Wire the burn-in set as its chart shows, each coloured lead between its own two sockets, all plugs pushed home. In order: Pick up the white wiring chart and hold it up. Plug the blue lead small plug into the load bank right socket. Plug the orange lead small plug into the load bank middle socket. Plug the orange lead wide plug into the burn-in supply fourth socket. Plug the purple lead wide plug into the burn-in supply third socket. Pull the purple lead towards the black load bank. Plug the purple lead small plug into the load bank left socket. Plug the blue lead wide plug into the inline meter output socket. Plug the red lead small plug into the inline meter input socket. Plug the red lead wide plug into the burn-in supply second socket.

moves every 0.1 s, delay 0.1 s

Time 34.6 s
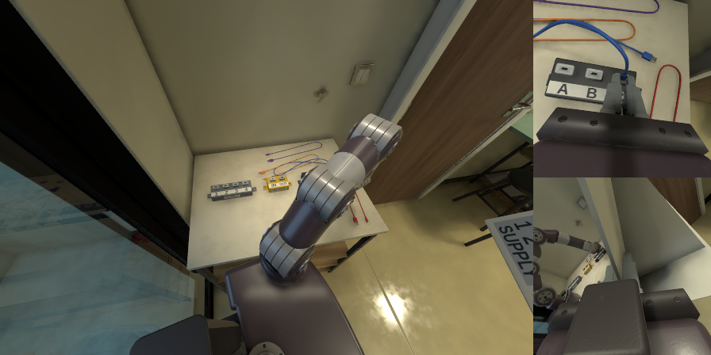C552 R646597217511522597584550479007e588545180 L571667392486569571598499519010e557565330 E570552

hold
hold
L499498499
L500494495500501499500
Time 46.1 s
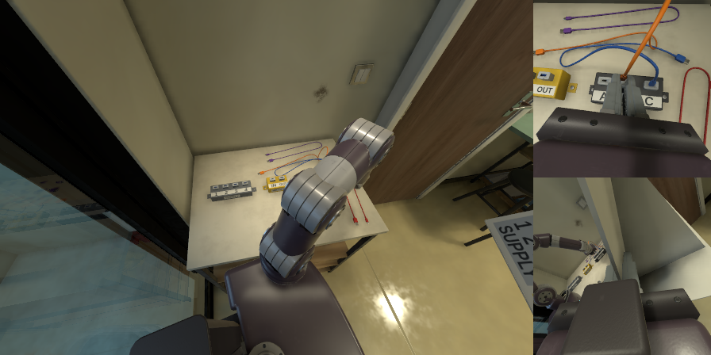C552 R646597217511522597584550479007e587545180 L559660388475566571597518518010e548562322 E570552

L502509504
L499502502501500498500
hold
hold
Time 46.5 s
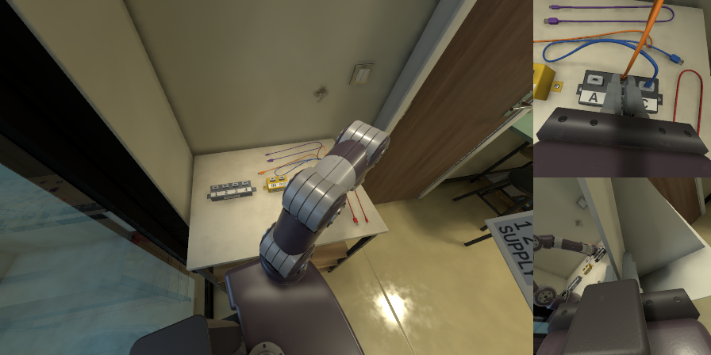C552 R646597217511522597584550479007e587545180 L560664390480566572598510519010e548565324 E570552

hold
hold
hold
hold
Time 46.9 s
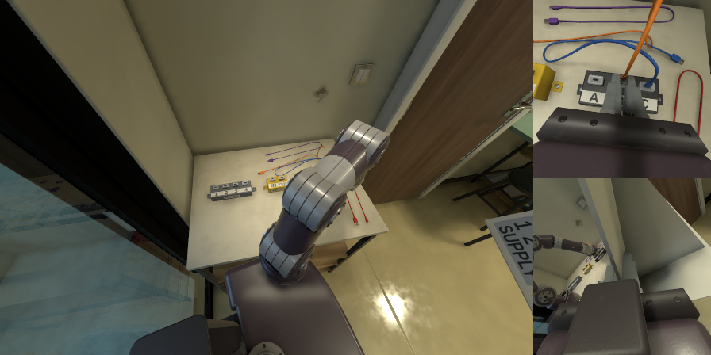C552 R646597217511522597584550479007e587545180 L560664390480566572598510519010e548565324 E570552

L498500499
L497501499
L498502499
L499503500
L499504500
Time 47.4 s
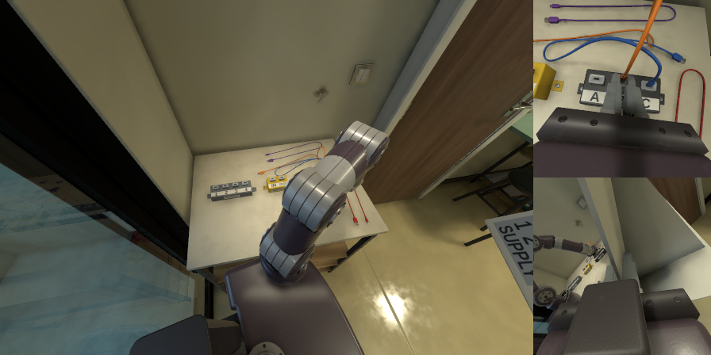C552 R646597217511522597584550479007e587545180 L560664390479566572598510519010e549566324 E570552

L499499500
hold
hold
hold
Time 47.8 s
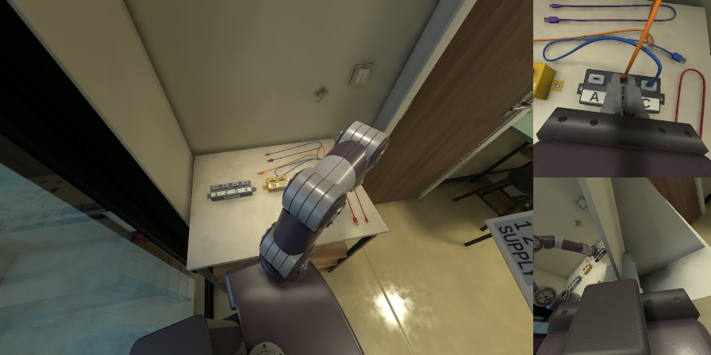C552 R646597217511522597584550479007e587545180 L560664390479566572598510519010e549566324 E570552

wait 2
L499500499
L499501499
L500501498
L500502497500500500500
L500502496
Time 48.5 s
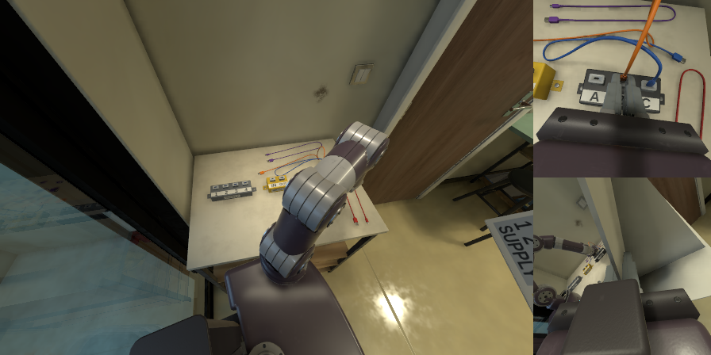C552 R646597217511522597584550479007e587545180 L560665390479566573598510519010e549566324 E570552

L500502496
L501501499497500500500
L502501500494500499500
L503501501493500495500
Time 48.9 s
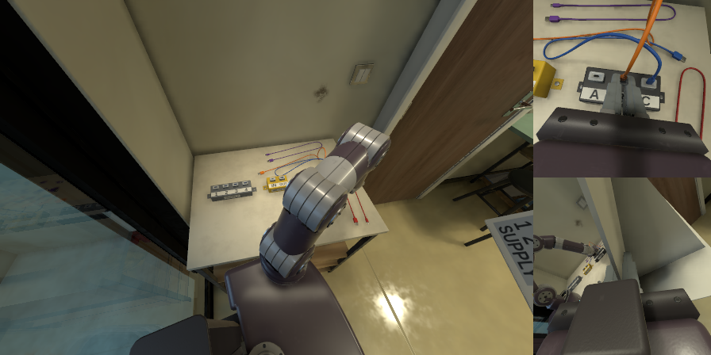C552 R646597217511522597584550479007e588545180 L561665389479566572598511519010e550566324 E570552

L502501501494500492500
L501501502497501492500
L500503502499501493500
R500499501 L499505502
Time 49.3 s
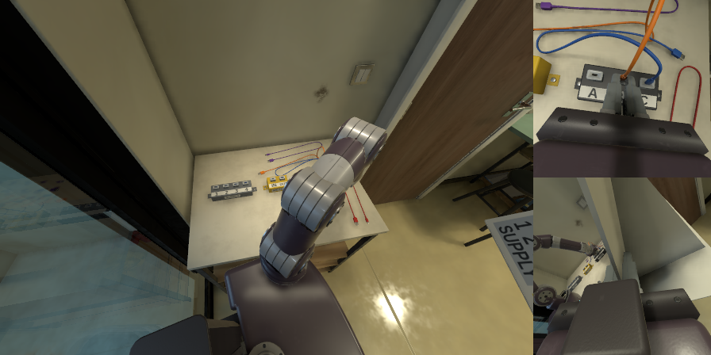C552 R646597217511522597584550479007e588545180 L561665390485573567598503519010e547564325 E570552

L498507501499500498500
L498509502
L499510502
L499510502
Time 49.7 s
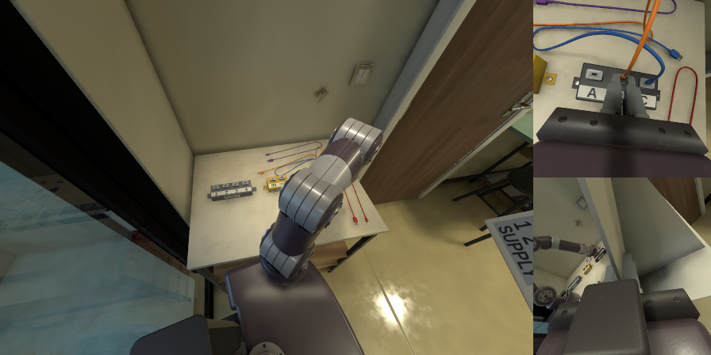C552 R646597217511522597584550480007e588545180 L561665390487572568598500519010e545564325 E570552

hold
L499507501
hold
L499506501
L499503501499500500500
L499499501500500500510
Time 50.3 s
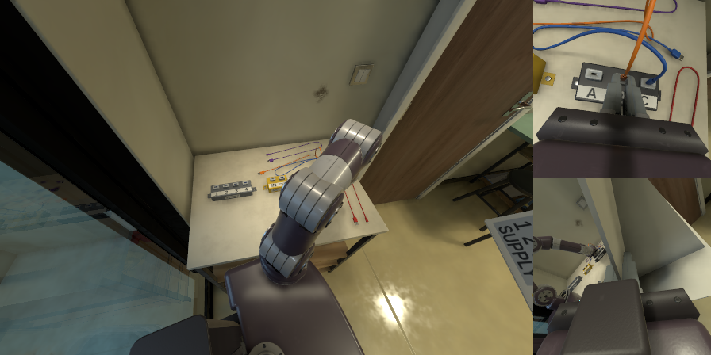C552 R646597217511522597584550480007e588545180 L561666390487572568598500519010e546565325 E570552

L499499501500500500504
hold
L499499499
L499497498
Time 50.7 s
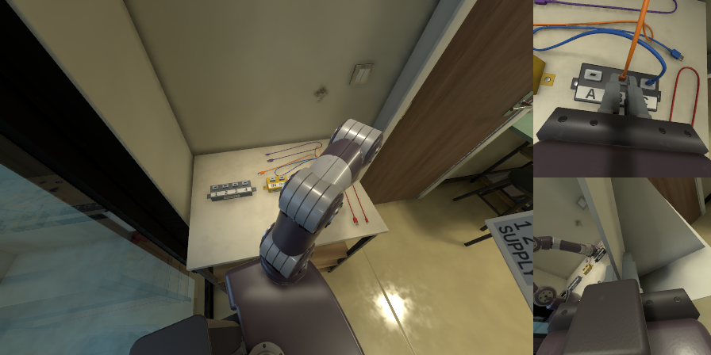C552 R646597217511522597584550479007e587545179 L561666390487572568598500519014e545565324 E570552

L500492494
L501486489500501501510
L500477485499501504500
L497469482497502509500
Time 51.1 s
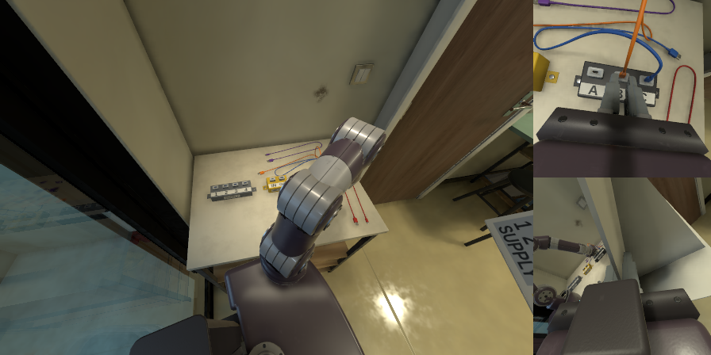C552 R646597217511522597584550479007e587545179 L561663387487572568598500518022e545562322 E570552

L492462483495503515500
L486458485492504519505
L481456488489505522500
L476458491487506522500
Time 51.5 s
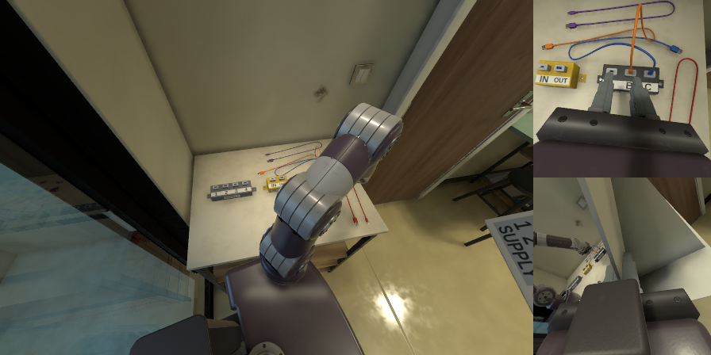C552 R646597217511522597584550479007e587545180 L558647380476573564597521512029e542549315 E570552

L469466498485506521500
L463477507484506521500
L456488516482506519500
L452496521481506517500
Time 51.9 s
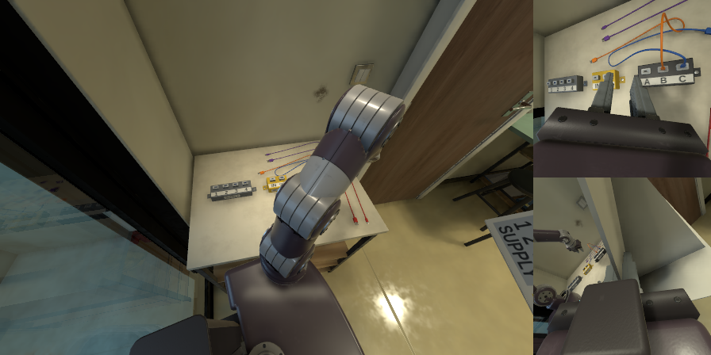C552 R646597217511522597584550479007e587545180 L546632379458575551586551495029e536541313 E570552

L451498524480507516500
L450499524479507514500
L450499523478507512500
L452500522477508510500
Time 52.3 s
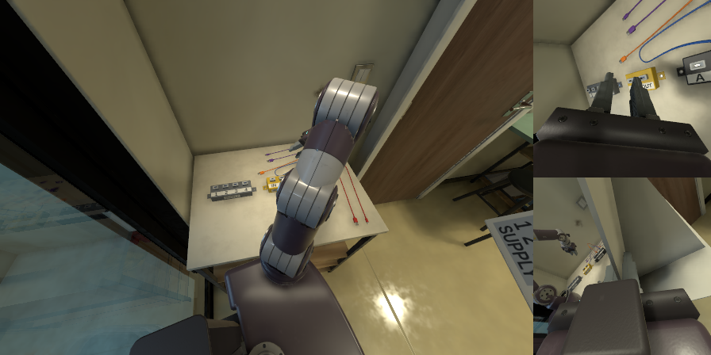C552 R646597217511522597584550479007e587545179 L525631389445577533570564468029e531543323 E570552

L456505520476508507500
L462512517476508506500
L471522512476509504500
L478531506476509501500
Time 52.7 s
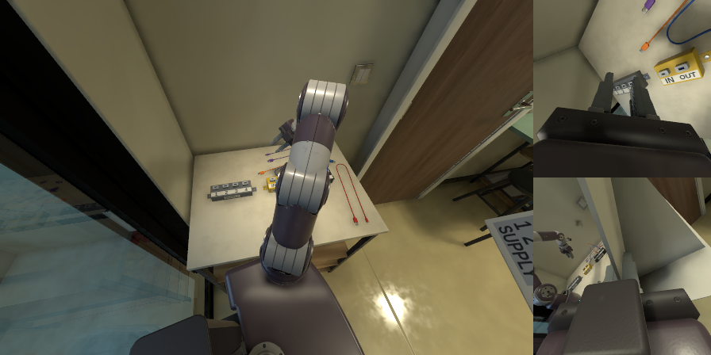C552 R646597217511522597584550479007e588545179 L507634398439578511557554438029e526550336 E570552

L482536503476509499500
L485538502477509497500
L487539501478509495500
L488538500481508493500
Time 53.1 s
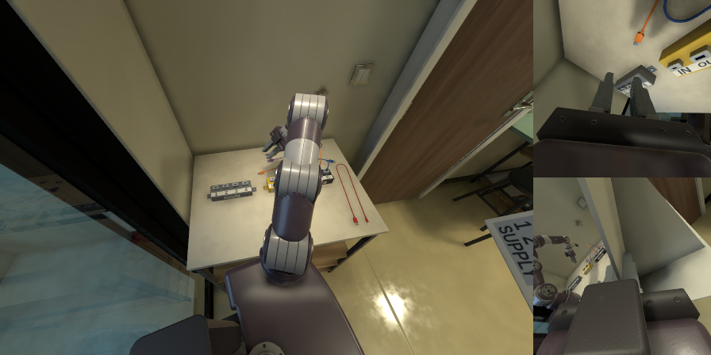C552 R646597217511522597584550479007e588545179 L499649400440580490547525416029e523564350 E570552

L490531500486506494500
L492522501492505496500
L495512500496503498500
hold
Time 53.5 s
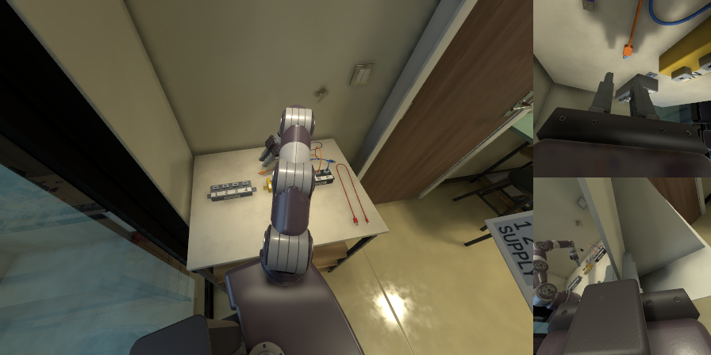C552 R646597217511522597584550479007e588545179 L495664401445581477540501408029e520578357 E570552

hold
hold
hold
L499509498499498503500
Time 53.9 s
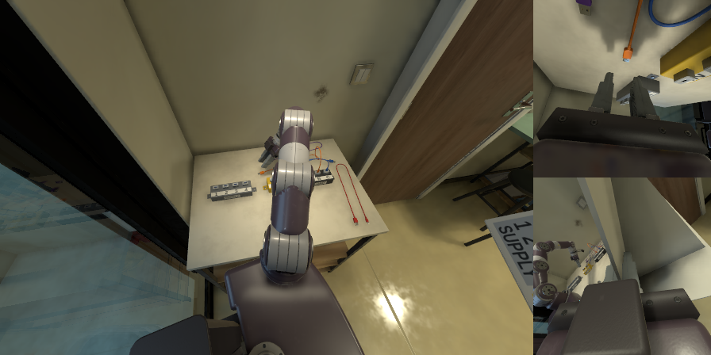C552 R646597217511522597584550479007e588545179 L494665401445581477539500408029e519579358 E570552

L498518497498497507500
L498521498497498508500
L498519498497498508500
L499515498498498505500
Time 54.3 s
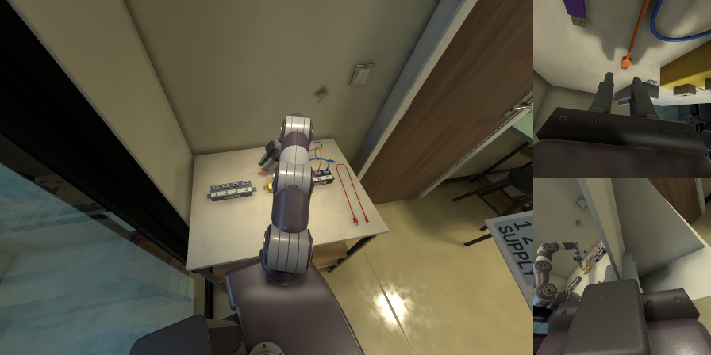C552 R646597217511522597584550479007e588545179 L494671400440575473542500409029e521588361 E570552

L499510498499500502500
L499507498500500501500
L499505499
hold
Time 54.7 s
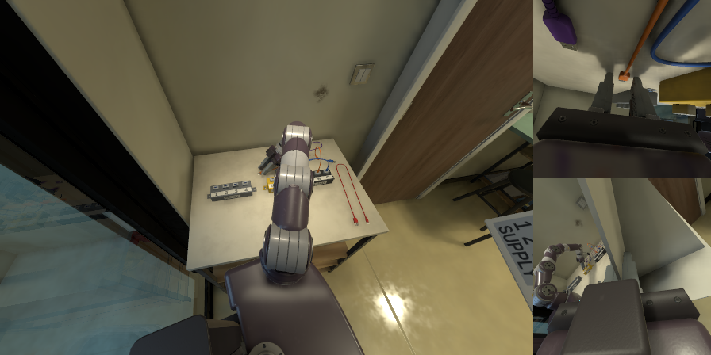C552 R646597217511522597584550479007e588545179 L494677400437571470543500410029e522595362 E570552

hold
hold
L498499498500500500471
hold
hold
